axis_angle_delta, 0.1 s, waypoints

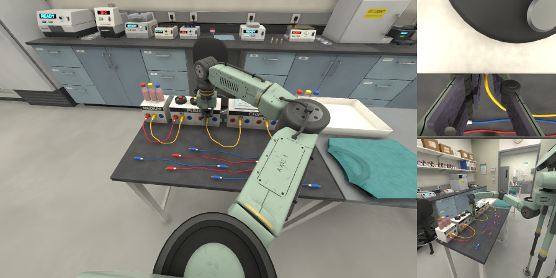R 774 61 62, 1 0 -100, -1 -100 0, 12. Base. Head 5 47. Camera 236 7 510, 68 6 -73, 9 -100 0

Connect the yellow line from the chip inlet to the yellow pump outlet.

position: -0.2 0.1 0.0; rotation: 0.19 0.91 0.37 0.3; gripper: 0.0
base: 0.0 0.0 0.0
